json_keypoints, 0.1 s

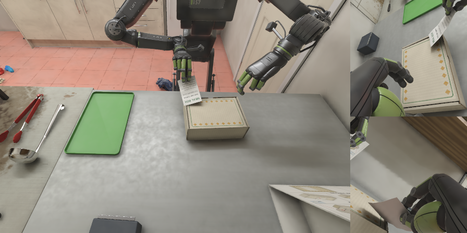R 440 -82 141, 79 8 -61, 61 8 79, 0, tips 15 41 124, 23 53 125, 2 49 125, -10 42 56, -22 41 51. L 528 146 180, 1 0 -100, -43 90 -1, 54, tips 15 -12 124, 24 -81 125, 6 -81 125, -10 -40 66, -21 -39 60. Base. Camera 1011 -104 588, -63 -3 -77, -5 100 1
{"right": {"points": [346.1, -91.0, 214.6, 434.3, -82.5, 133.2, 446.5, -80.9, 149.0], "thumb": [14.7, 41.3, 124.1], "index": [23.4, 53.1, 125.0], "middle": [2.0, 49.2, 124.9], "ring": [-10.3, 41.7, 56.4], "little": [-21.5, 40.9, 51.4]}, "left": {"points": [527.2, 146.3, 300.3, 511.9, 179.5, 180.1, 544.2, 112.4, 180.5], "thumb": [15.4, -11.9, 124.3], "index": [23.6, -81.3, 125.0], "middle": [6.2, -81.4, 124.9], "ring": [-9.9, -40.4, 66.3], "little": [-21.3, -39.1, 59.8]}, "base": [0.0, 0.0, 0.000]}

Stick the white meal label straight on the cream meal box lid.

{"right": {"points": [347.4, -88.9, 217.1, 435.7, -81.2, 135.6, 447.9, -79.7, 151.6], "thumb": [15.7, 61.3, 116.1], "index": [21.6, 43.6, 120.2], "middle": [4.7, 39.0, 119.3], "ring": [-10.5, 41.9, 56.0], "little": [-21.0, 40.9, 51.5]}, "left": {"points": [531.8, 144.3, 298.8, 517.6, 175.3, 178.6, 547.4, 112.6, 178.9], "thumb": [15.4, -18.5, 124.3], "index": [23.6, -75.4, 125.0], "middle": [6.1, -76.0, 124.9], "ring": [-10.0, -40.4, 66.3], "little": [-20.6, -38.7, 59.3]}}
